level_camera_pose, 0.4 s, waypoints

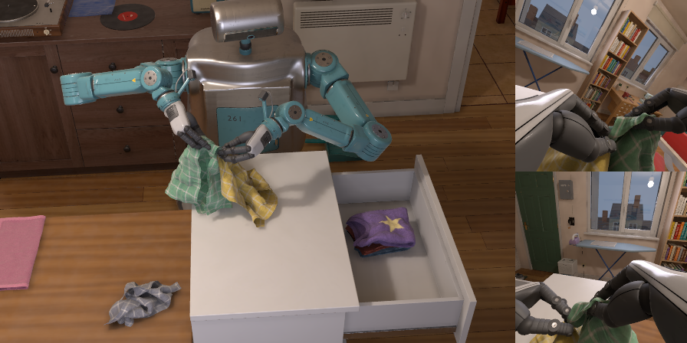R -162 1169 1492, 64 76 -14, -6 -13 -99, 0, tips 20 45 123, 22 57 127, 5 36 119. L -116 1203 1498, -95 31 -4, -4 0 100, 0, tips 16 -36 125, 21 -50 125, 5 -46 125. Base. Camera 1600, -1 65 76, 100 2 0
R459792623564576486494487401000t500500500i500500500m500500500 L471801625405531496496500600000t500500500i500500500m500500500 B500500500

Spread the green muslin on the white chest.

R456789622564575486493487401000t500531482i497469484 L471801625405531496495500600000t503463480i497525487m500511493
